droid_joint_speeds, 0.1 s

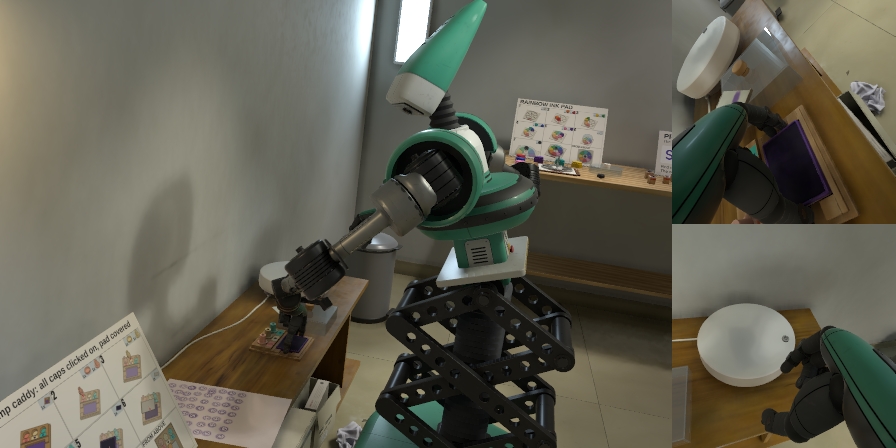R joints -47 44 41 128 -131 34 -131, 391 -416 206, 22 37 -90, 85 -53 -1, 28, tips 15 17 124, 15 77 125, 6 43 74, -10 41 66, -22 39 59. L joints 64 26 -91 82 69 -31 -37, 449 -36 21, 9 0 -100, -5 100 0, 91, tips 15 4 124, 24 -101 125, 6 -101 125, -10 -43 56, -22 -41 51. Torso joints 99. Base. Camera -69 1556 831, 25 -93 -27, -95 -29 10

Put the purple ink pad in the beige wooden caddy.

[0.00, 0.00, 0.00, 0.00, 0.00, 0.00, 0.00, 0.71, 0.000, 0.000, 0.000, 0.000, 0.000, 0.000, 0.000, 0.000, 0.000, 0.000, 0.000, 0.000, 0.000, 0.000, 0.000, 0.00, 0.00, 0.00, 0.00, 0.00, 0.00, 0.00, 0.00, 0.000, 0.014, -0.010, 0.000, -0.032, -0.010, 0.000, -0.025, 0.000, 0.001, 0.004, 0.018, -0.005, 0.006, 0.036, 0.000, 0.000, 0.000, 0.00]
